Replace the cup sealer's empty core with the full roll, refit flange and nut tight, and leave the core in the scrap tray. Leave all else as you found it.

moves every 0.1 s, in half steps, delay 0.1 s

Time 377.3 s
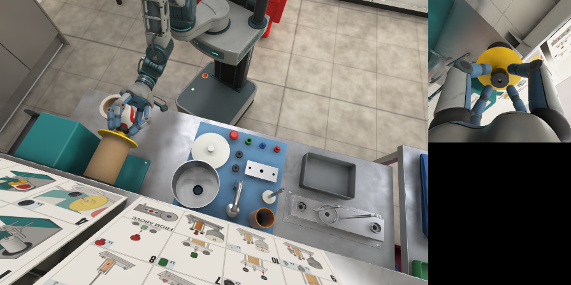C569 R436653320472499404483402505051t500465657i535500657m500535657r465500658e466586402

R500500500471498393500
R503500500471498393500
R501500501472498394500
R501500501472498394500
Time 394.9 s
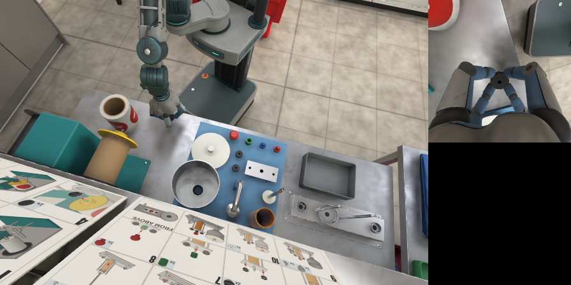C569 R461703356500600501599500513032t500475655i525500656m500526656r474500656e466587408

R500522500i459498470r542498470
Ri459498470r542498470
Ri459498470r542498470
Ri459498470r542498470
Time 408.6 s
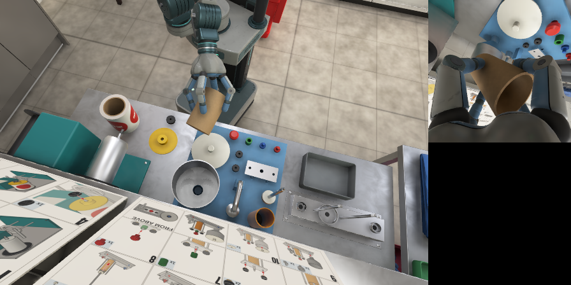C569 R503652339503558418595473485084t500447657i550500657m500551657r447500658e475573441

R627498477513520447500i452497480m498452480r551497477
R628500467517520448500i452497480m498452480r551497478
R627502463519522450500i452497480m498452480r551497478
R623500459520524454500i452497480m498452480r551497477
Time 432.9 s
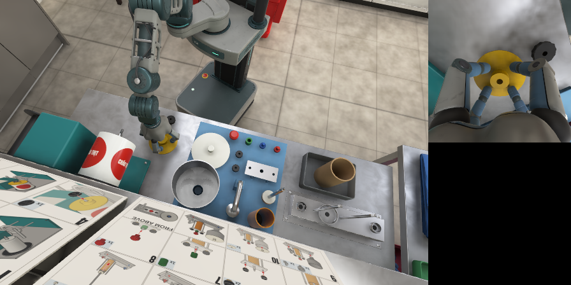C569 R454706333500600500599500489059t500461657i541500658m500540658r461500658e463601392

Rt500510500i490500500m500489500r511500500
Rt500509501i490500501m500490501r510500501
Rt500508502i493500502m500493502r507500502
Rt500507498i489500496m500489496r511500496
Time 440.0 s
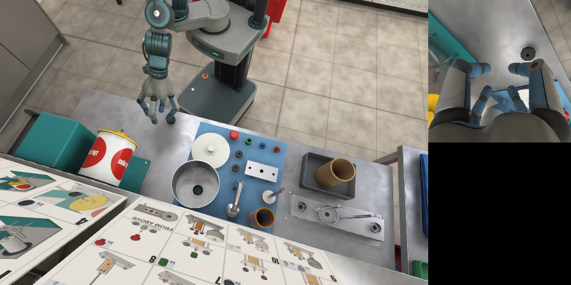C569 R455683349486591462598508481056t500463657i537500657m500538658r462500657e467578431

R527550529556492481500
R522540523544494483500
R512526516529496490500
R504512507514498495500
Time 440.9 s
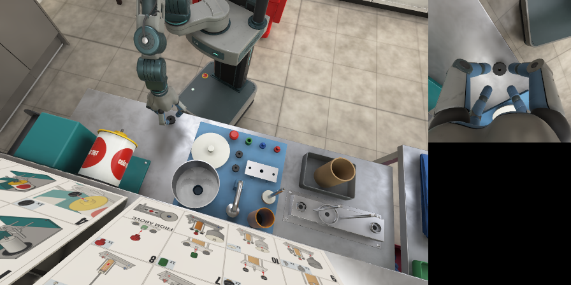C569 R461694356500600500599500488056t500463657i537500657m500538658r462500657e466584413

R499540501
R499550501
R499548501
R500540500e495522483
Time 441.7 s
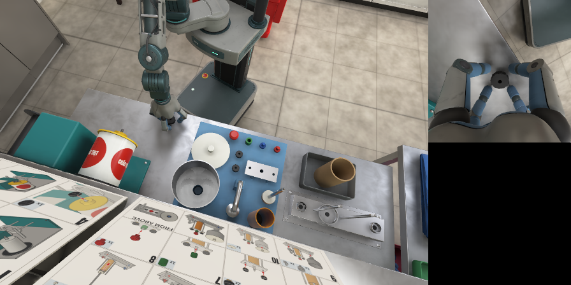C569 R461708356500600501599500488056t500463657i537500657m500538658r463500657e465591406

hold
Rt500506500i494500500m500494500r506500500
Rt500512500i488500500m500488500r512500500
Rt500512500i488500500m500488500r512500500
Rt500502500i498500500m500498500r502500500
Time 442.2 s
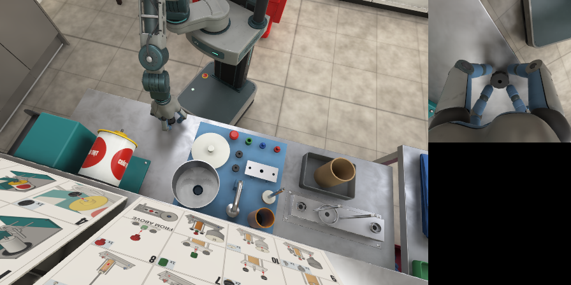C569 R461708356500600500599500488046t500468658i533500657m500533658r467500657e465591406

Rt500512494i481500491m500480491r519500491
Rt500524487i465500479m500464479r535500479
R500496500t500531481i455500468m500455467r544500468
R500474500499500501500i457500469m500456468r543500469
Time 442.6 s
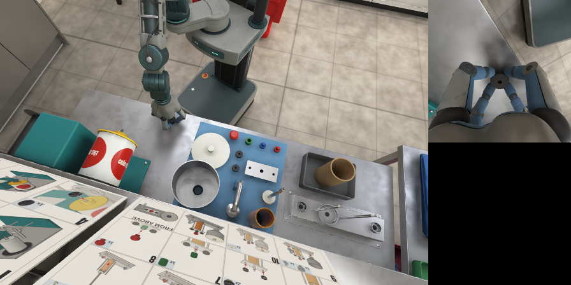C569 R461708356500600500599500488034t500474656i527500657m500527657r474500656e465591406

R499450499494502503500t500529483r542500470
R490430493480502508500
R482420484464504512500
R475424479451506515500
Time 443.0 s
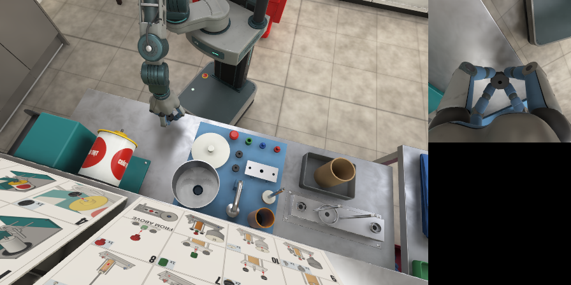C569 R461701356499600497599501487032t500475656i526500656m500526657r475500656e466585413

R473434474446506518500
R471440472443506518500
R471440472441506517500
R470440474440504515500
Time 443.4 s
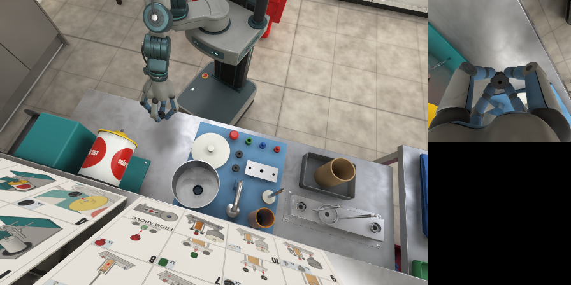C569 R455685350486592463598507482032t500475656i526500656m500526657r475500656e467578431

R471442472440504512500
R471442472440504512500
R471442469439504511500
R471444469437502509500
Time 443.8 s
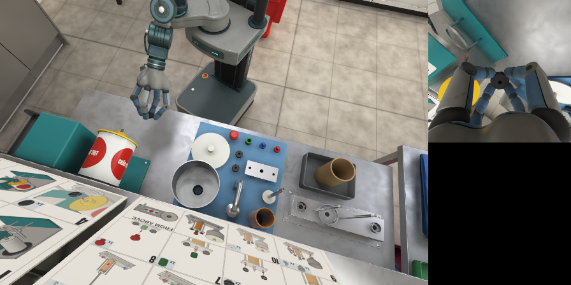C569 R448670342475562426596508474032t500475656i526500656m500526657r475500656e467576438

R469446466439500508500e500534459
R470452457442498508500
R472460447446498507500
R481476444457498504500
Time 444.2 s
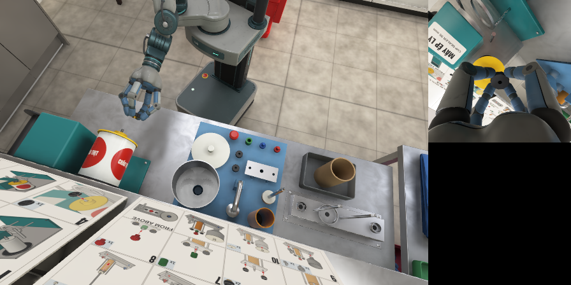C569 R441658335472523407596502472032t500475656i526500656m500526657r475500656e467582431

R485488451470498503500
R488496473483500502500
R493500490
hold
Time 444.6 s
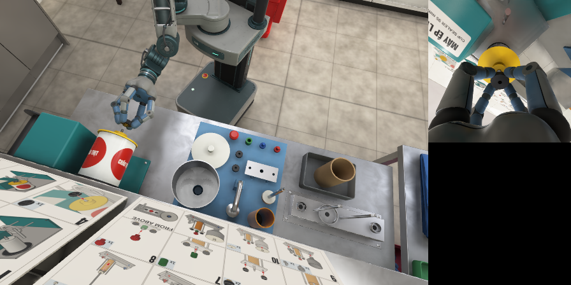C569 R438653325473501404596498473032t500475656i526500656m500526657r475500656e467593419

hold
hold
hold
R499500499t500528484m500456467
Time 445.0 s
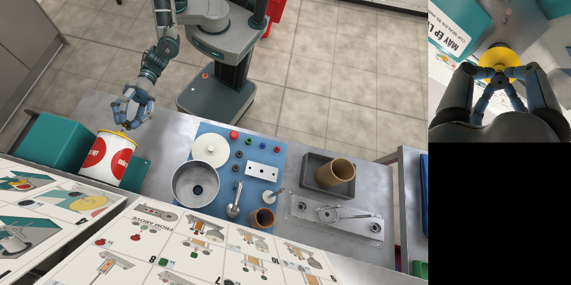C569 R438653325473500404596498473032t500475656i526500656m500526657r475500656e467594419

R499500496
R497500491
R497498491
R496498490
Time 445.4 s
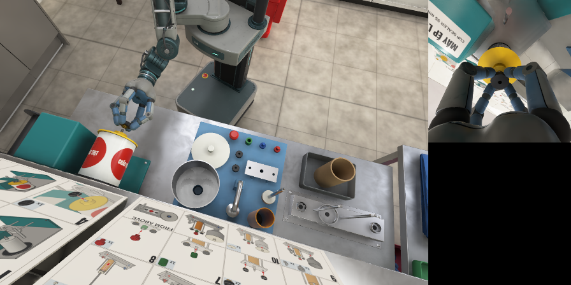C569 R438653324473500404596498473032t500475656i526500656m500526657r475500656e467594419

R497500491
R497500491
R497500491
R496500490
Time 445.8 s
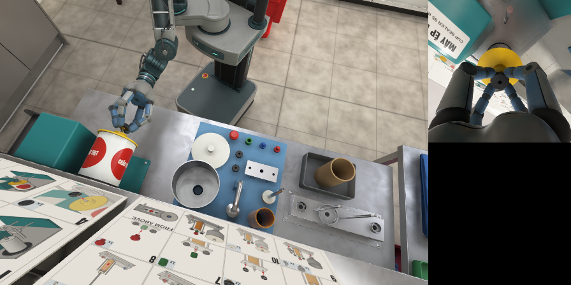C569 R437653322473500404596498473032t500475656i526500656m500526657r475500656e466593417

R498500489
R497500491
R497500491
R497500491
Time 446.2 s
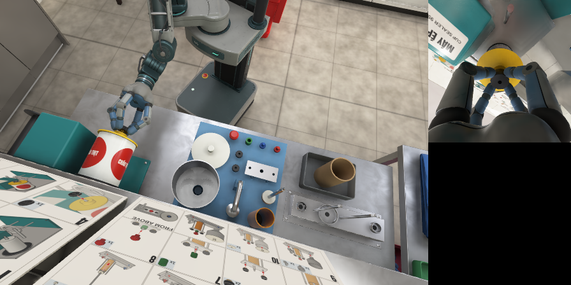C569 R436653320473500404596498473032t500475656i525500656m500526656r475500656e466593416

R500500500
hold
hold
hold
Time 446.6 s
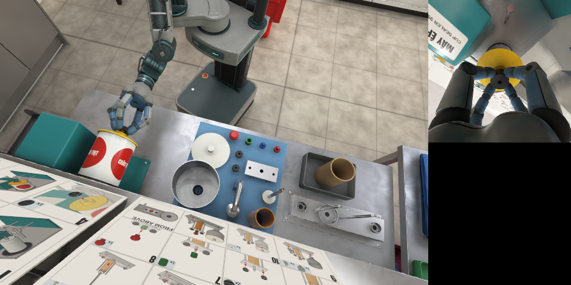C569 R436653320473500404596498473032t500475656i525500656m500526656r475500656e466593416

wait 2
R500500500496500487500
R500500500492500471500
R500500500487500454500
R500500500484502439500
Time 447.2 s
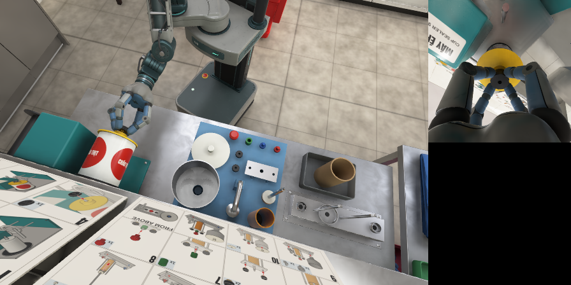C569 R436653320473500404596488473032t500475656i525500656m500526656r475500656e465593416

R500500500479502419500
R500500500473500404500
R500500500472500397500
R500500500472500397500
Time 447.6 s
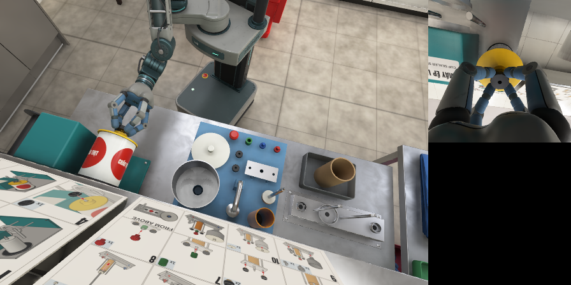C569 R436653320473500404574436479032t500475656i525500656m500526656r475500656e465595420

R500500500472500397500
R500500500472500397500
R500500500474500396500
R500500500472500394500
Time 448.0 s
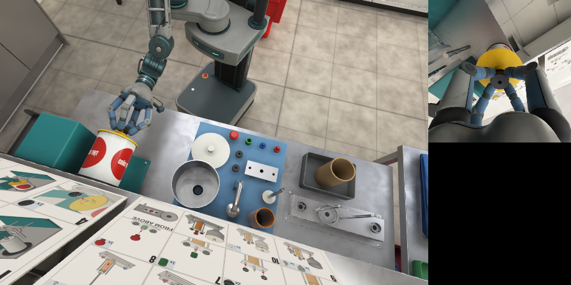C569 R437653320473500404509400498032t500475656i525500656m500526656r475500656e464597424

R500500500471500396500
R500500500471500396500
R500500500472500397500e501514524
R500500500472498397500
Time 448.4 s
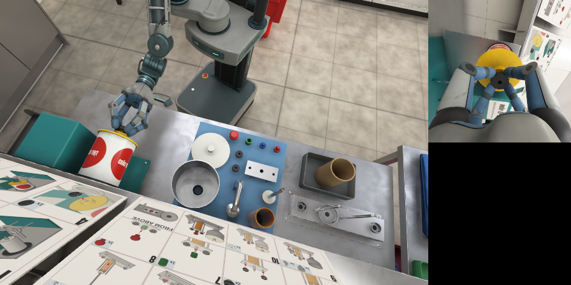C569 R437653320472500404438424518032t500475656i525500656m500526656r475500656e464600428

R500500500471498396500
R499500499472500394500
R501500499474500396500
R500500497471500396500
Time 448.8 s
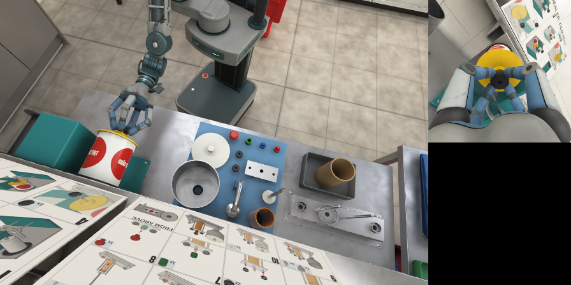C569 R437653320473500404404492527032t500475656i526500656m500526656r475500656e465603432

R499500499471498396500t500527485
R499500499471498396500
R499500499471500396500
R500500497473500404500e505518511
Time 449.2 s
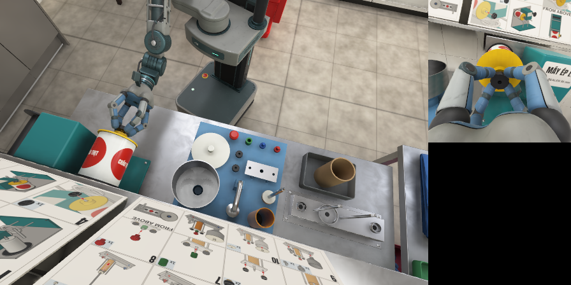C569 R437653320473500404427565521032t500475656i525500656m500526656r475500656e465605434

R500500497484500439500
hold
hold
R499500499499500501500
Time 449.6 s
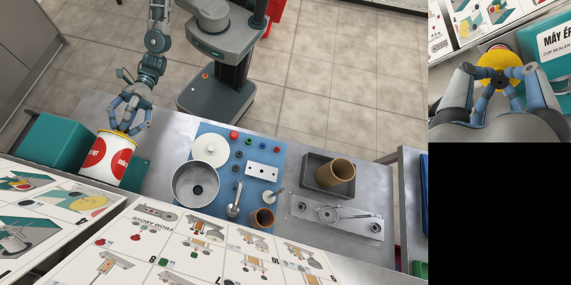C569 R437653320473500404465593511032t500475656i525500656m500526656r475500656e466607436

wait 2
Rt500514494i476500488m500475487r524500488
R500500497500500500500t500500499i501500500m500500501r500500501
Rt500498500i502500500m500502500r498500500
Rt500496500i504500500m500504500r496500500
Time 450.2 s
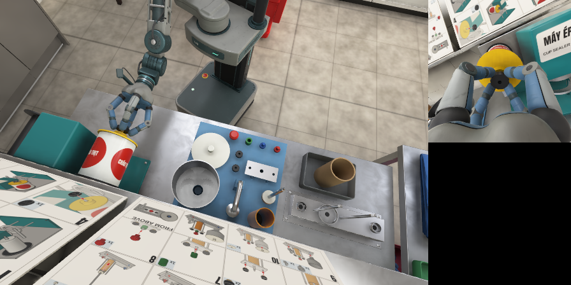C569 R437653320473500404465593510033t500474656i526500656m500526656r474500656e466607436

Rt500494500i506500500m500506499r494500499
R500500500t500492501i507500500m500507500r492500500
Rt500495502i505500501r494500501
Rt500497501r497500501
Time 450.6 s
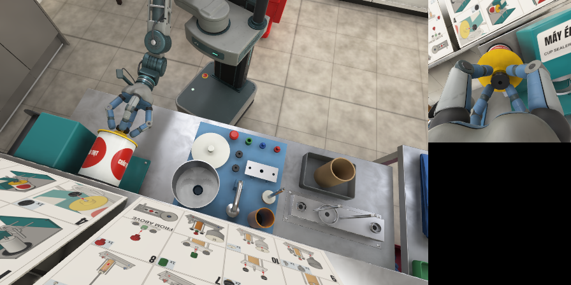C569 R437653319473500404465593510046t500467656i533500657m500533657r468500656e466607436

R500500500504500513500
R500500500509500536500
R500500500516500561500
R500500500523500586500
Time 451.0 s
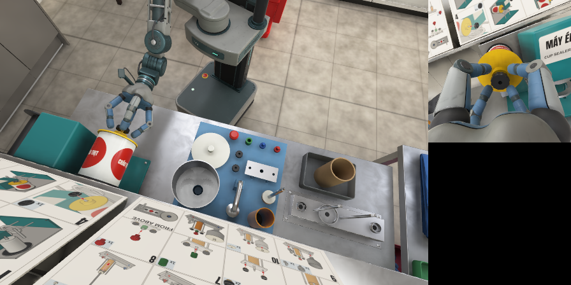C569 R437653320473500404454588513052t500464657i535500657m500535657r465500657e466607436

R500498500527500598500
R500500500528500603500
R500500500528500603500
R500500500528500603500
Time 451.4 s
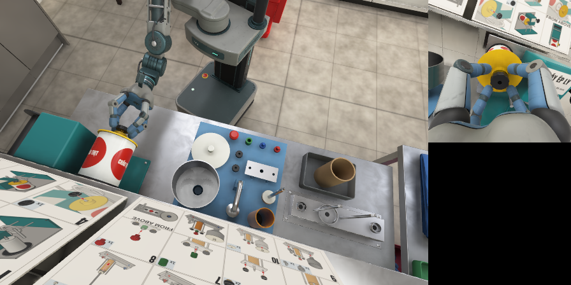C569 R437653320473500404410537525052t500464657i535500657m500535657r465500657e465604433

R500500500528500603500
R499500499528502603500e500492489
R499500499528502603500
R500500500529500604500
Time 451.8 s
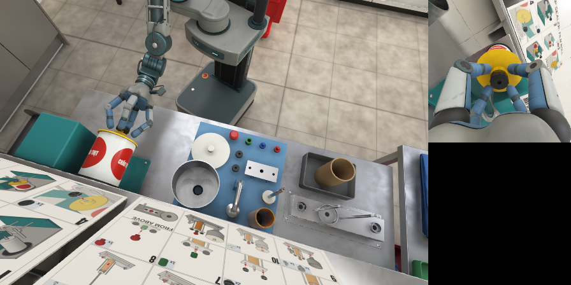C569 R437653320473499404411461525052t500464657i535500657m500535657r465500657e464601430

R500500500529500604500
R500500500528500603500
R500500500528500603500
R500500500528502603500
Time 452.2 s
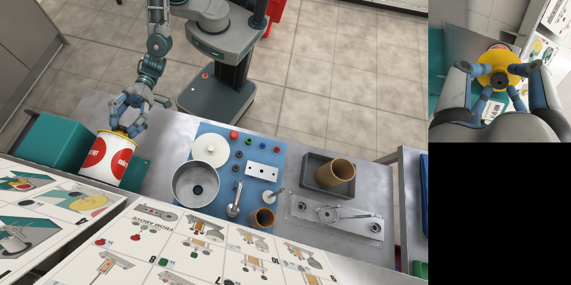C569 R437653320473500404456411513052t500464657i535500657m500535657r465500657e464599427

R500500500528502603500e506496486
R500498500528502603500
R499500501528500603500
R499500499529500601500
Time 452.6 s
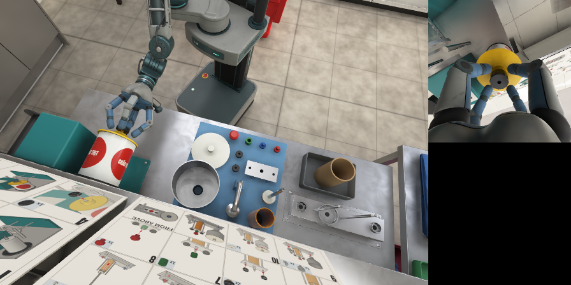C569 R437653320473500404538408490052t500464657i535500657m500535657r465500657e464597423

R499500499528502603500
R500500500528502603500
R500500500528500603500
R499498499528500603500
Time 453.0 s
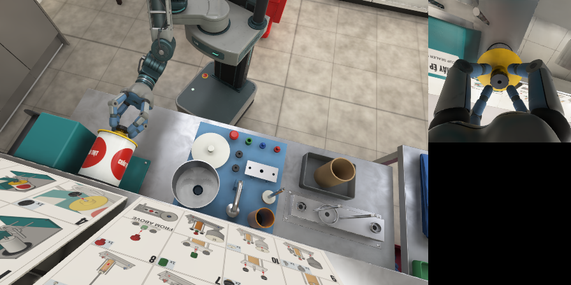C569 R437653320473500404589462475052t500464657i535500657m500535657r465500657e465594418

R499500499528502603500
R499500499528502603500
R499500499528500603500
R499498499527500601500e509502472
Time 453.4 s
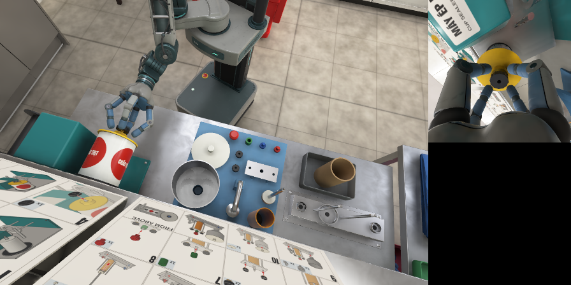C569 R437653320473500404589539475052t500464657i535500657m500536657r465500657e467593411

R499498499520500580500
R497498500510500540500
hold
hold
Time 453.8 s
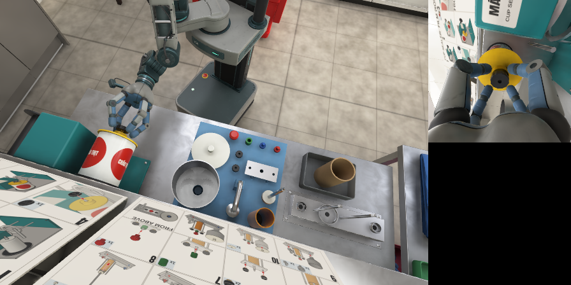C569 R437653320473500404555582485052t500464657i535500657m500536657r465500657e468593406

hold
hold
R500500500
Rt500511500i488500500m500489500r511500500
hold
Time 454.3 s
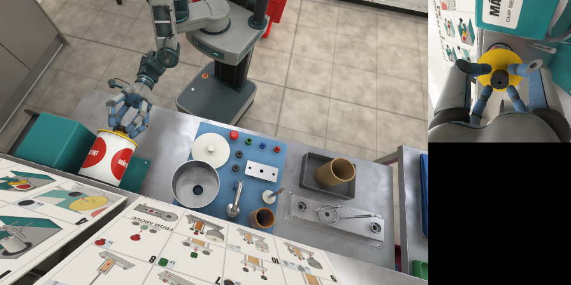C569 R437653320473500404555582485052t500464657i535500657m500536657r465500657e468593406

Rt500511500i489500500m500489500r511500500
Rt500499500i499500500m500496500r502500500
Rt500511494i482500491m500483492r518500491
Rt500522488i466500479m500467481r533500480
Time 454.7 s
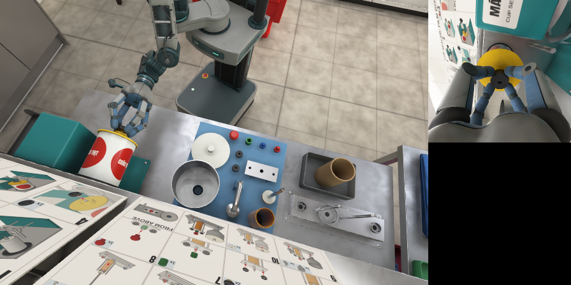C569 R437653320473500404555582485036t500473658i527500658m500527658r473500658e468593406

R500500500496500487500t500528484i458500471m500460473r541500472
R500500500490500466500t500530482i456500468m500457469r543500469
R500500500482500437500i455500467r544500468
R501500501476500410500m500457468
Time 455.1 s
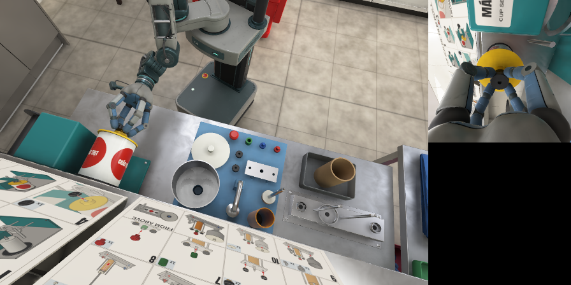C569 R436653320473500404568571481032t500475656i525500657m500525657r475500657e468593407

R501500501471500396500
R501500501469500392500
R501500501471500390500
R501500501471498390500
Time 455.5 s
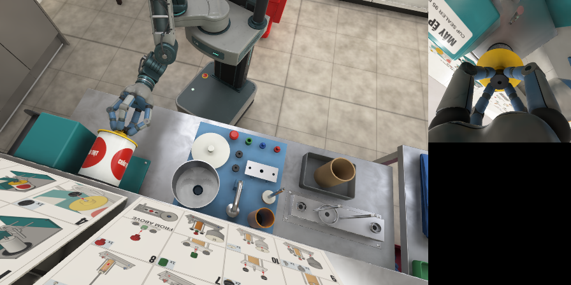C569 R436653320472499404596501472032t500475656i525500657m500525657r475500657e466594414

R501500501471498390500
R501500501471500390500
R501500501471500390500
R501500501469500392500
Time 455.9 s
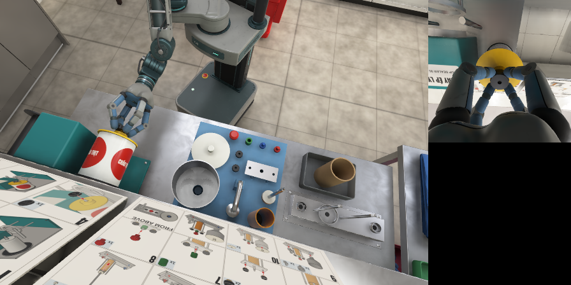C569 R436653320472500404565427481032t500475656i525500657m500525657r475500657e465595420

R501500501469498392500
R500500503469498392500
R500498503471498390500
R501498501471500390500
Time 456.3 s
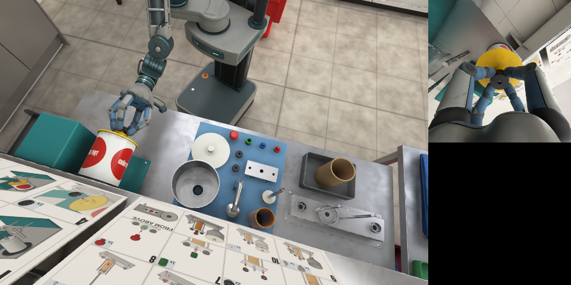C569 R436653319473499404493400503032t500475656i525500657m500525657r475500657e464598425

R501500501471500390500e502516526
R501500501469500392500
R500500503468498390500
R499500501468498390500
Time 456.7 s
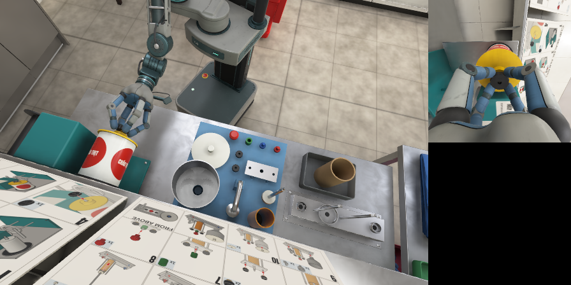C569 R436653319472500404424438522032t500475656i525500657m500525657r475500657e465601429

R499500501471498390500
R501500501471500390500
R501500501469500392500
R501500501469500392500
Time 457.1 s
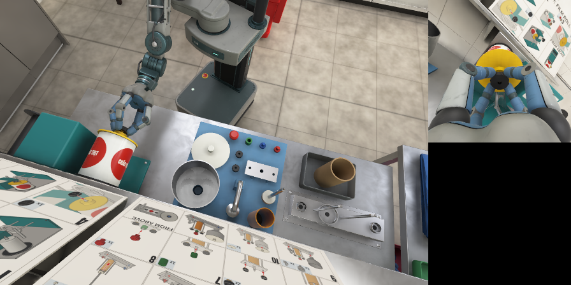C569 R436653319472500404405517527032t500475656i525500657m500525657r475500657e465603432

R499500501469498392500
R499500501468500390500
R501500501475500409500
R501500501483500441500
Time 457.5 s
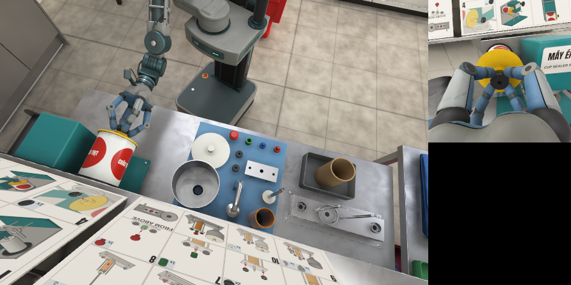C569 R436653319473500404447583515032t500475656i525500657m500525657r475500657e465606435

R501500501491500470500
hold
hold
R501500501500500500500
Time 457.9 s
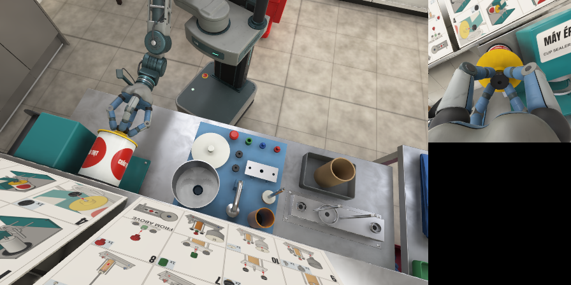C569 R436653319472500404465593510032t500475656i525500657m500525657r475500657e466607436

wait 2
Rt500522489i464499477m500465478r535499478
Rt500508497i487500494m500487494r513500494
Rt500499500i501500500m500501500r499500500
Rt500497500i503500500m500503500r497500500
Rt500495500i504500500m500505500r495500500
R500500500t500492500i509500500m500508500r491500500
Rr493500500
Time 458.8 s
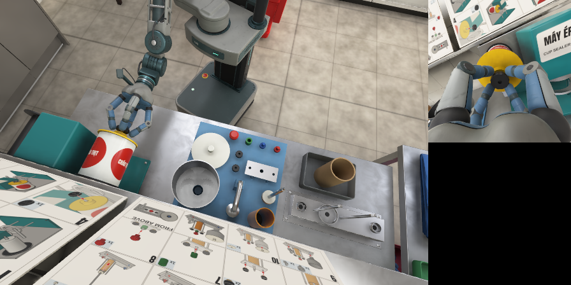C569 R437653320472500404465593510039t500471657i529500658m500529657r471500657e466607436

Rt500496501i505500500m500504500
R499500501501500504500i501500500
R499500501506500524500e500502503
R500498500513500549500
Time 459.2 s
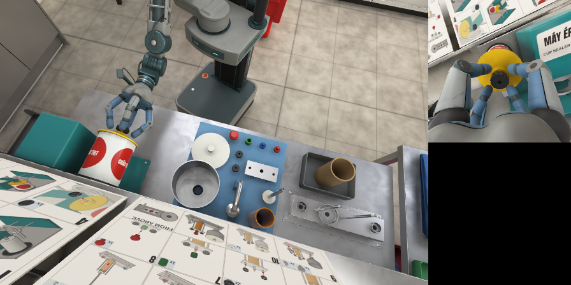C569 R436653320473500404462592511052t500465657i536500658m500535657r465500657e466607436

R500500500520500574500
R499500499525500591500
R499500499528500600500
R500498500528500603500
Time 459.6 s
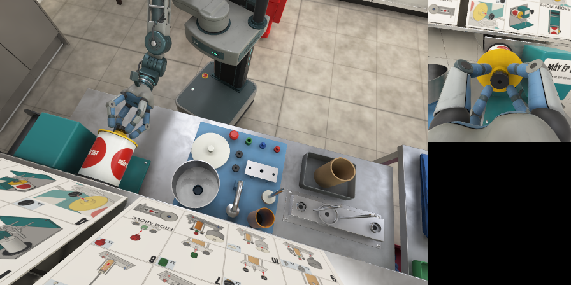C569 R436653320473500404419555523052t500465658i536500658m500535657r464500657e465605434

R500500500529500604500
R500500500529500604500
R500500500528500603500e498492489
R500500500528500603500
